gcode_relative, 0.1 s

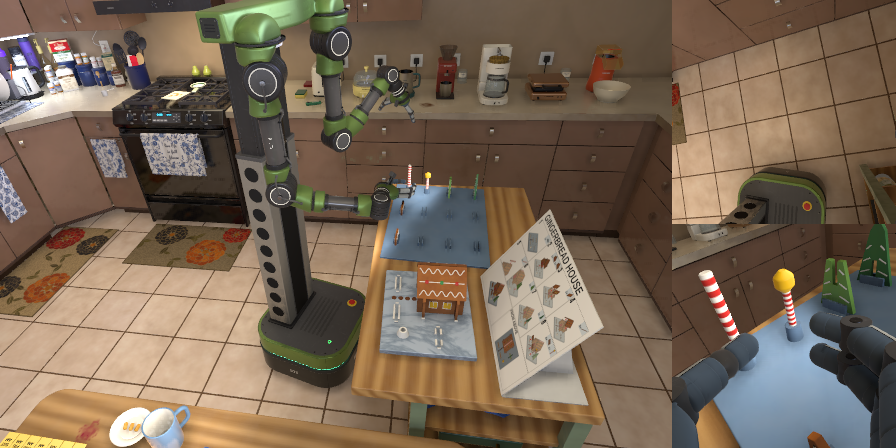R 413 145 95, 42 89 -18, 89 -45 -11, 33, tips 0 -26 146, 12 25 147, -12 24 147. L 229 574 206, -26 49 -83, 95 -2 -30, 126, tips 0 83 140, 12 -83 141, -12 -82 142. Base. Camera 809 -1265 942, -37 73 -57, 91 42 -6

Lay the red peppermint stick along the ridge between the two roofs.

T1 G91 G1 X-6.8 Y9.4 Z-3.0 A0.7 B-1.5 C2.7 S33.4
